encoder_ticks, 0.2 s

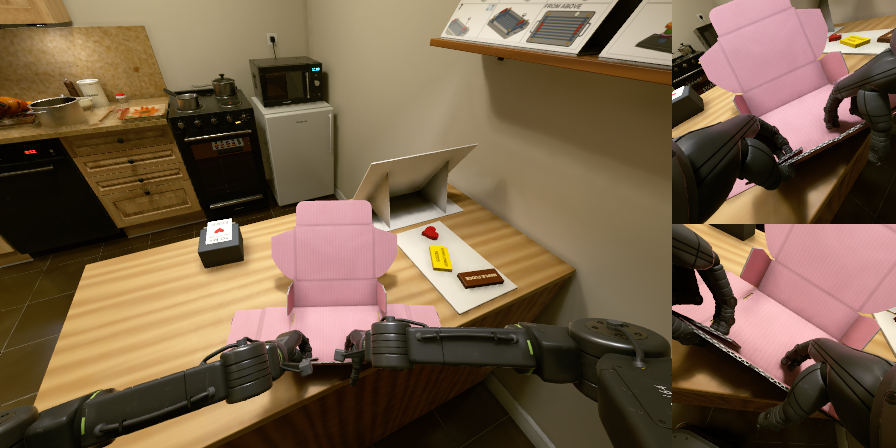R joints 55 41 -92 117 31 -67 94, 404 -57 866, -22 24 -94, 97 -2 -23, 66, tips 13 0 105, 20 79 105, 5 78 105, -8 34 55, -18 33 50. L joints 38 42 -75 123 17 -67 88, 405 41 892, -8 -36 -93, -100 2 8, 8, tips 11 -30 103, 19 -51 103, 5 -52 105, -9 -35 47, -18 -35 43. Torso joints 802. Base. Head -4 39. Camera 137 -4 1484, 78 -5 -63, -7 -100 0
2669,2510,1002,3381,2397,1286,3116,66,13,0,105,20,79,105,5,78,105,-8,34,55,-18,33,50,2481,2523,1189,3450,2247,1291,3051,8,11,-30,103,19,-51,103,5,-52,105,-9,-35,47,-18,-35,43,802,0,0,2048,2004,2492

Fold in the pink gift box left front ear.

2667,2509,1001,3370,2410,1296,3109,56,13,7,104,20,70,105,5,71,105,-8,34,55,-17,32,49,2482,2520,1189,3449,2253,1290,3051,0,12,-33,102,19,-52,103,5,-48,104,-8,-35,47,-18,-35,43,802,0,0,2048,2004,2492
